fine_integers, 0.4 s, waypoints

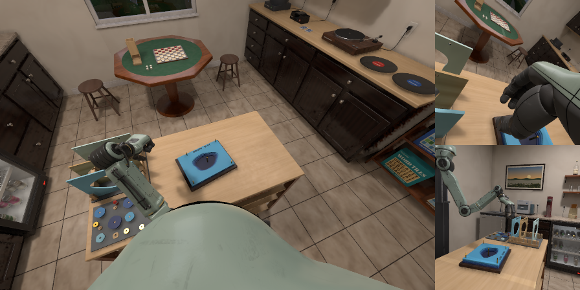R 573 266 251, 10 -4 -99, 96 -24 11, 27, tips 20 34 149, 31 79 150, 8 79 150, -13 49 80. Base. Camera 103 -11 896, 59 -9 -80, -15 -99 0
57331,26553,25056,24024,18695,849,2657,1972,3366,14888,3065,7937,15029,813,7929,14980,-1324,4867,7962,0,0,0

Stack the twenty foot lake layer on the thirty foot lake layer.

54040,40635,25337,20636,22396,1398,2692,1985,3340,14892,3063,7915,15038,811,7964,15014,-1356,4851,7978,3,0,5
